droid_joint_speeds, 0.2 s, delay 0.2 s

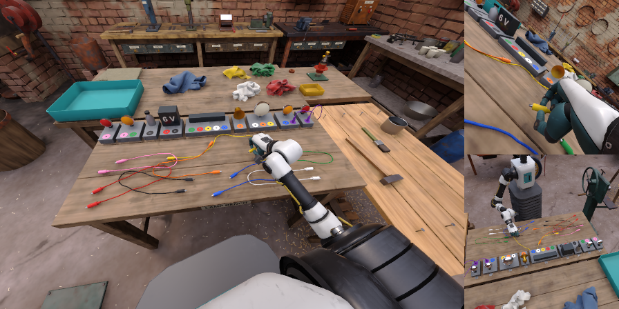R joints -2 33 120 22 -54 16, 492 -327 842, 33 5 -94, 94 5 33, 2, tips 18 34 106, 18 57 108, 6 45 62, -10 42 56, -22 42 51. Torso joints 297. Base. Camera 97 -39 1391, 57 -26 -77, -39 -92 2

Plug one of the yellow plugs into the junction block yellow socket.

[-0.01, 0.02, 0.00, 0.01, 0.02, 0.01, 1.00, 0.000, 0.000, 0.000, 0.000, 0.000, 0.000, 0.000, 0.000, 0.000, 0.000, 0.000, 0.000, 0.000, 0.000, 0.000, 0.000, 0.096, 0.200, 0.01]
